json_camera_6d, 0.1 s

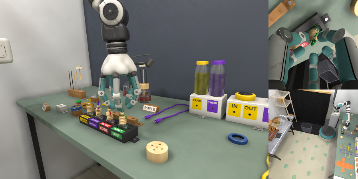R -40 43 468, 6 98 21, -64 19 -74, 37, tips 0 -27 146, 25 -8 146, 16 21 146, -15 21 147, -25 -8 146. Base. Camera 249, -5 -98 -21
{"arm": {"position": [-0.040, 0.043, 0.468], "rotation": [0.764, 0.093, -0.638, -0.643, 0.194, -0.741], "gripper": 0.037, "thumb": [0.000, -0.027, 0.146], "index": [0.025, -0.008, 0.146], "middle": [0.016, 0.021, 0.146], "ring": [-0.015, 0.021, 0.147], "little": [-0.025, -0.008, 0.146]}, "base": [0.000, 0.000, 0.000]}

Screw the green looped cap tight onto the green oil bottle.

{"arm": {"position": [-0.041, 0.028, 0.465], "rotation": [0.764, 0.096, -0.638, -0.643, 0.193, -0.741], "gripper": 0.037, "thumb": [0.000, -0.027, 0.146], "index": [0.025, -0.008, 0.147], "middle": [0.016, 0.021, 0.146], "ring": [-0.015, 0.022, 0.147], "little": [-0.025, -0.007, 0.147]}, "base": [0.000, 0.000, 0.000]}
